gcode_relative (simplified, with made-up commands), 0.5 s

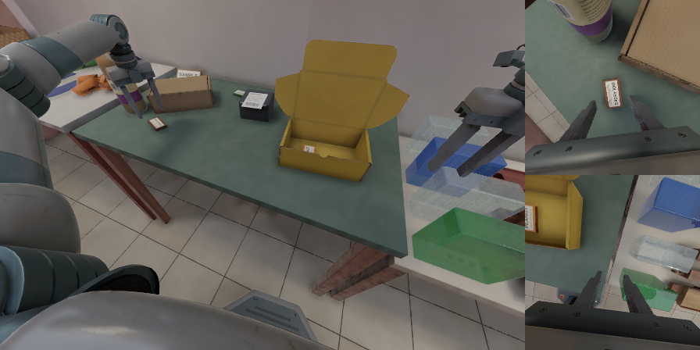R 530 -298 155, 0 0 -100, 1 -100 0, 49. L 641 652 72, 0 0 -100, 87 -50 -1, 76. Base. Head 17 49. Camera 129 24 464, 62 19 -76, 30 -96 0

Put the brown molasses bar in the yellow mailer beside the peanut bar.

T1 G91 G1 X-0.3 Y-0.5 Z0.0
T2 G91 G1 X2.6 Y3.5 Z-33.8 A0.0 B0.1 C-0.5 S73.2
